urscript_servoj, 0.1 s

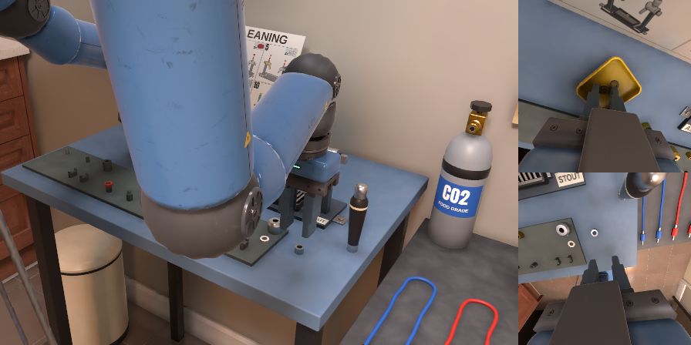R joints -11 6 93 0 -99 11, 466 -140 927, 0 0 -100, 1 -100 0, 28. L joints 10 35 35 0 -64 1, 626 315 859, 12 2 -99, 19 -98 0, 21. Torso joints 831. Base. Camera -143 -435 1360, 76 46 -46, 54 -84 4
servoj([-0.1951, 0.1033, 1.6214, -0.0012, -1.7253, 0.1894]) # right
rq_move(180) # right
servoj([0.1796, 0.6154, 0.6189, -0.0031, -1.1097, 0.0088]) # left
rq_move(199) # left
set_torso([0.831])
set_base([0.000, 0.000, 0.0000])

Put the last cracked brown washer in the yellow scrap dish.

servoj([-0.2532, 0.1138, 1.6177, -0.0017, -1.7319, 0.2474]) # right
servoj([0.1797, 0.5658, 0.7717, -0.0024, -1.2127, 0.0082]) # left
rq_move(180) # left
set_base([0.000, 0.000, 0.0001])
